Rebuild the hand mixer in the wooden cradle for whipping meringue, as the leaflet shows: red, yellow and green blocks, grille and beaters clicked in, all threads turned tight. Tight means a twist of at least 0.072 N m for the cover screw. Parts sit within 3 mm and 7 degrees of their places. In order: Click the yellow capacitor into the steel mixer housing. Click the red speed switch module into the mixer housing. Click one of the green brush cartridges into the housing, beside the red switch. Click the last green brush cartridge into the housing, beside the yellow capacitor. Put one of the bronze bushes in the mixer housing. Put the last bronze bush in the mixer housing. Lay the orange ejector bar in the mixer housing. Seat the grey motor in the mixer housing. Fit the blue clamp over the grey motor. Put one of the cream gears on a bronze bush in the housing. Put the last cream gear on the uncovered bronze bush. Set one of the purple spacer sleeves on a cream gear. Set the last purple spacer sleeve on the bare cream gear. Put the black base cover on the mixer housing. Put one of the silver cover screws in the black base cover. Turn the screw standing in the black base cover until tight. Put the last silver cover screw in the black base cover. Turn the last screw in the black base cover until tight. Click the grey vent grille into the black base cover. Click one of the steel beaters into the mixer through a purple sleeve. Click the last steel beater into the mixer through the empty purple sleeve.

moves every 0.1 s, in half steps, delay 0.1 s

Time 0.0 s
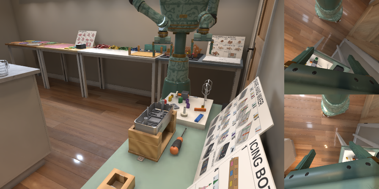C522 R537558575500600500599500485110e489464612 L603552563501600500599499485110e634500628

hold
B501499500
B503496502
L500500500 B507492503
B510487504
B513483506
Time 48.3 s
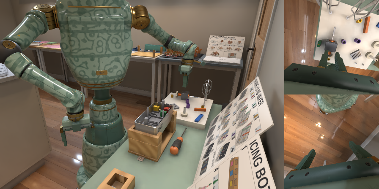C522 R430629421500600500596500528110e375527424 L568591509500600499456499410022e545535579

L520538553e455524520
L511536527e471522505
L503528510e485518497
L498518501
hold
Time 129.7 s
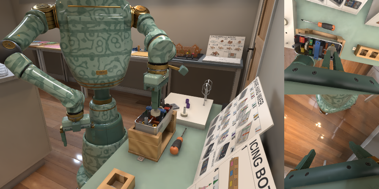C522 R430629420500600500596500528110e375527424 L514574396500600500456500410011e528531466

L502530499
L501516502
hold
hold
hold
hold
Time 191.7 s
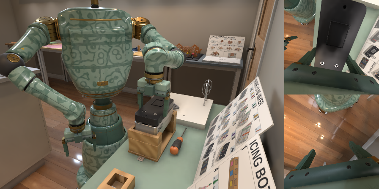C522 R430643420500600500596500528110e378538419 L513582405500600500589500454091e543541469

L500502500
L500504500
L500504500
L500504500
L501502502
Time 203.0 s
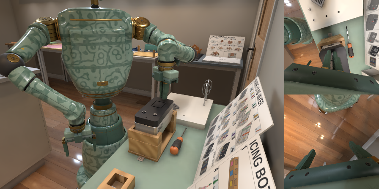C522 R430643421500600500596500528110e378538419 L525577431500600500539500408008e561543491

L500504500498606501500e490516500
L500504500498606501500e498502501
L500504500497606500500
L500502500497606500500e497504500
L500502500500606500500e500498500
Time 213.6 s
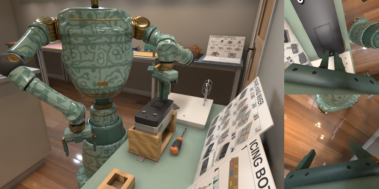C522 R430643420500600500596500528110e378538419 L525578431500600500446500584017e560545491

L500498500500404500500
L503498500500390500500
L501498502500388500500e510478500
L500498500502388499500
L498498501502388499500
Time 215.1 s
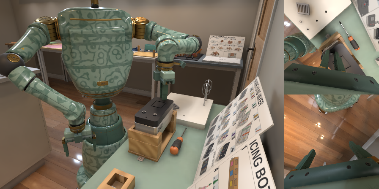C522 R430643420500600500596500528110e378538419 L525578431500600500550500414017e567526490

L501500502501388502500
L500498500502388499500
L500498500502390499500
L498498501500390500500
L500500503500388500500
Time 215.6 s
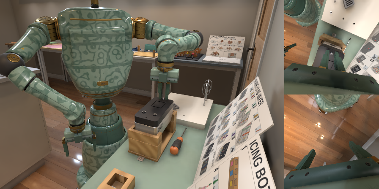C522 R430643420500600500596500528110e378538419 L525578431500600500600500499017e568520490

L500498500501388502500
L500498500501388502500
L500498500500388500500e502488499
L498498501500388500500
L500500503500406500500
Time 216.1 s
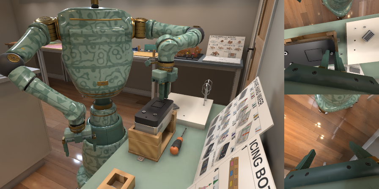C522 R430643421500600500596500528110e378538419 L525578431500600500551500586017e568516489

L500498500500448500500
hold
L498500501500498500500
hold
hold
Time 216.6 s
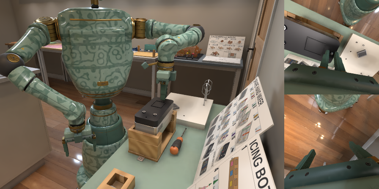C522 R430643420500600500596500528110e378538419 L525578431500600500529500596017e568515489

L500498500
L500498500500500500483
hold
hold
hold
L500500500500504500500
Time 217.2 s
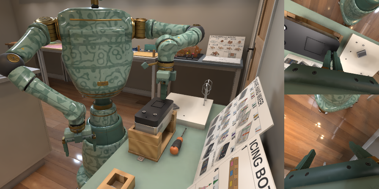C522 R430643420500600500596500528110e378538419 L525578431500600500529500596008e568515489

L500500500500538500500
L500500500500582500500
L500500500500606500500
L500500500500610500500
L500500500498612501500
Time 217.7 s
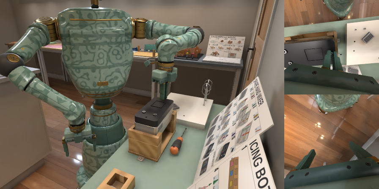C522 R430643421500600500596500528110e378538419 L525578431500600501585500553008e568518489

L500500500498612501500
L500500500498612501500
L500500500499612498500
L501500502497610500500
L501500502498612501500
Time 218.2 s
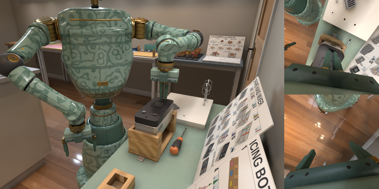C522 R430643420500600500596500528110e378538419 L525578431500600500589500454008e567523490

L501500502500612500500e494526502
L500500500499612498500
L500500500497612500500
L500500500498612501500
L500500500500612500500
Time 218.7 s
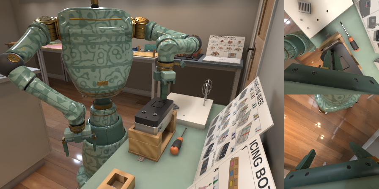C522 R430643420500600500596500528110e378538419 L525578431499600501494501400008e566529490

L500500500497612500500
L500500500497612500500
L500500500498612501500
L500500500498612501500e491526502
L500500500498612501500
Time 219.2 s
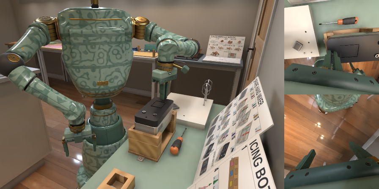C522 R430643420500600500596500528110e378538419 L525578431500600501416500446008e565534491

L500500500498612501500
L500500500498610501500
L500500500498610501500e488530501
L500500500498612501500
L498500501497612502500
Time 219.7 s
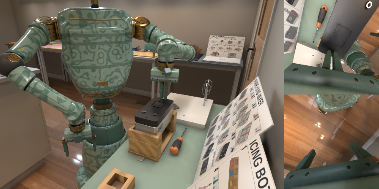C522 R430643420500600500596500528110e378538419 L525578431500600501416499554008e562541490

L498500501497608502500
L498500501498574501500
L498500501500532500500
hold
hold
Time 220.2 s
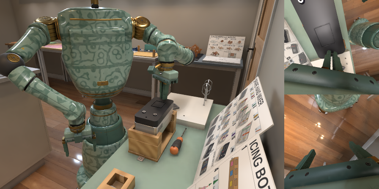C522 R430643420500600500596500528110e378538419 L525578431500600500447500585008e560544491

L498500501500498500510
hold
L500500500500500500500
L500498500
L500498500500498500500
L500498500500462500500e503496500
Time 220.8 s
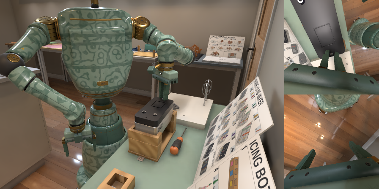C522 R430643420500600500596500528110e378538419 L525578431500600500446500584018e560544491

L501498502500418500500
L501500502502394499500
L498498501502388499500
L498498501500388500500e510478500
L500498500500388500500
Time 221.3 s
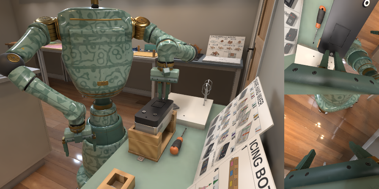C522 R430643420500600500596500528110e378538419 L525578431500600500400500499018e563538491

L500500500500388500500
L500498500502388499500
L501498502502388499500
L500498500500388500500
L500498500500388500500
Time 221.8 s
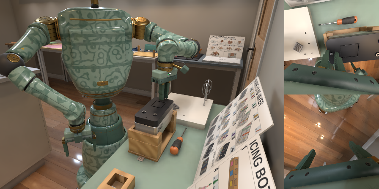C522 R430643420500600500596500528110e378538419 L525578431500600500442500418018e565531490

L500498503501388502500e504486499
L500498503501388502500
L498500501502388499500
L500498500502388499500
L500498500500388500500
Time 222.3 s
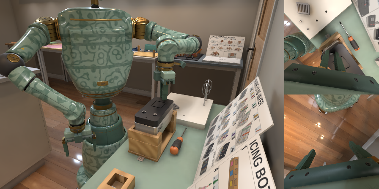C522 R430643420500600500596500528110e378538419 L525578431500600500542500409018e567526490

L500498500500388500500
L500500500501388502500
L500500500501388502500
L501498502502388499500
L501498502502388499500
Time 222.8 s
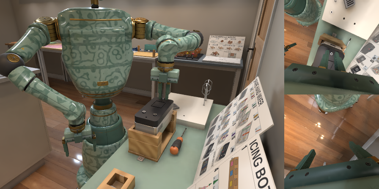C522 R430643420500600500596500528110e378538419 L525578431500600500600500501018e568521490

L498498501500388500500
L498498501500388500500
L500498500500388500500
L500498500501386502500
L500498500501390502500e500490500
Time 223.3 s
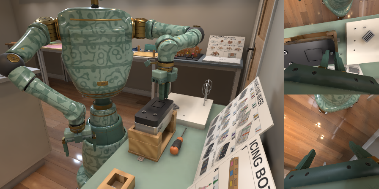C522 R430643420500600500596500528110e378538419 L525578431500600500558500582018e568516489

L498500501500426500500
L498500501500470500500
L500500500500494500500
L500498500
L500498503500500500482
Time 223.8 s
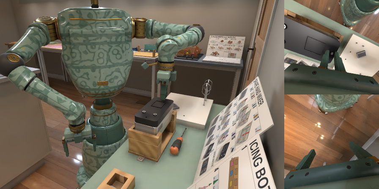C522 R430643420500600500596500528110e378538419 L525578431500600500528500596018e568515489

hold
hold
L500500500
L500500500500504500500
L500500500500538500500
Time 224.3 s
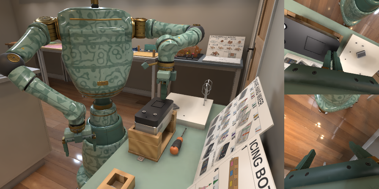C522 R430643420500600500596500528110e378538419 L525578431499600500531500595007e568515489

L500500500499582498500
L500500500497606500500
L500500500498612501500
L500500500500612500500
L500500500500612500500
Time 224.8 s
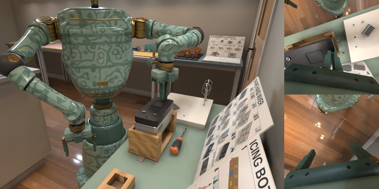C522 R430643420500600500596500528110e378538419 L525578431500600500596500526007e568519489

L501500502498612501500
L501500502498612501500
L501500502497612500500
L501500502499612498500
L501500502499612498500
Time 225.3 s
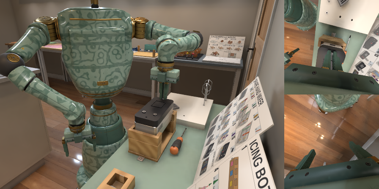C522 R430643420500600500596500528110e378538419 L525578431500600500578500438007e567523490

L501500502500612500500e496524501
L501500502500612500500
L500500500498612501500
L500500500498612501500
L502500499497612500500
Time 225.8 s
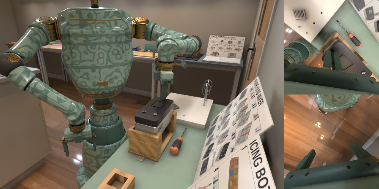C522 R430643421500600500596500528110e378538419 L525578431499600501476500403007e566529490

L500500500497612500500
L500500500497612500500
L500500500498612501500e491528502
L500500500498612501500
L500500500497612500500
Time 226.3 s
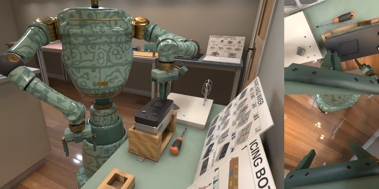C522 R430643420500600500596500528110e378538419 L525578431500600501404500473007e564535491

L500500500497612500500
L500502500498612501500
L500502500498612501500e486530501
L500502500498612501500
L500502500498608501500
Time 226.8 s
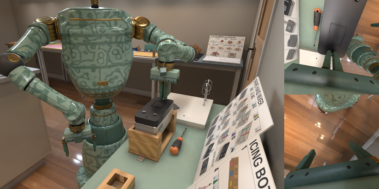C522 R430643420500600500596500528110e378538419 L525578431500600500421500561007e561542491

L498502501498574501500
L498502501500530500500
L498502501500506500500
hold
L498502501500500500510
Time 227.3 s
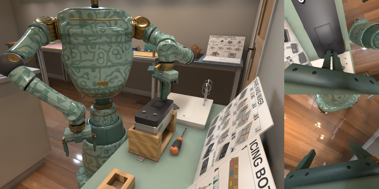C522 R430643420500600500596500528110e378538419 L526578431500600500446500584007e560544491

hold
L498500501500496500500
L500498500500460500500
L500498500500418500500e509484498
L500498500500394500500
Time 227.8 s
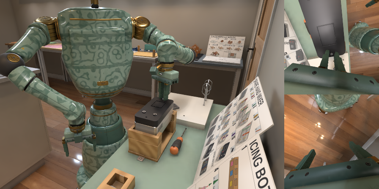C522 R430643421500600500596500528110e378538419 L525578431500600500424500565017e561542491

L498500501502388499500
L500498500502388499500
L500498500500388500500e508478501
L500498500500388500500
L500498503500386500500
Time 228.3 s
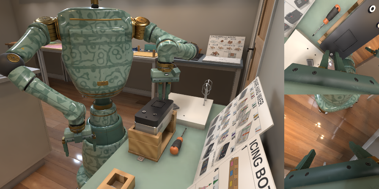C522 R430643420500600500596500528110e378538419 L525578431500600500406500467017e564535491

L500498503500386500500
L500498500501388502500
L500498500503388500500
L500500500502388499500e505482496
L498500501500388500500
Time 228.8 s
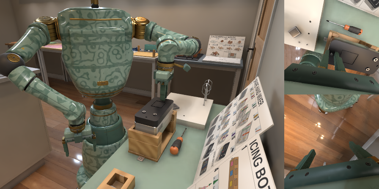C522 R430643421500600500596500528110e378538419 L525578431500600500492500400017e566529490

L498498501500388500500
L500496500502388499500
L500498500503388500500
L500500500501388502500
L501500502500388500500
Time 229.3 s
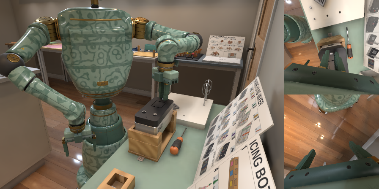C522 R430643420500600500596500528110e378538419 L525578431500600500576501435017e567524490

L501498502500388500500e503486500
L498498501500388500500
L498500501502388499500
L500498500502388499500
L500498500501388502500
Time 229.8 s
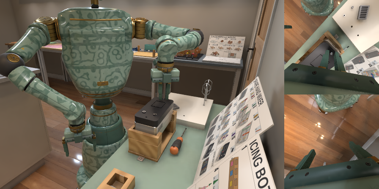C522 R430643420500600500596500528110e378538419 L525578431500600500594500533017e568519489

L500498500500386500500
L501498502500386500500
L498498501500390500500
L498500501500426500500
L498500501500470500500
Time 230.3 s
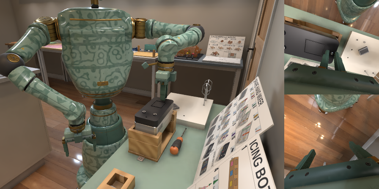C522 R430643420500600500596500528110e378538419 L525578431500600500527500596017e568514489

hold
hold
hold
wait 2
L503500500
hold
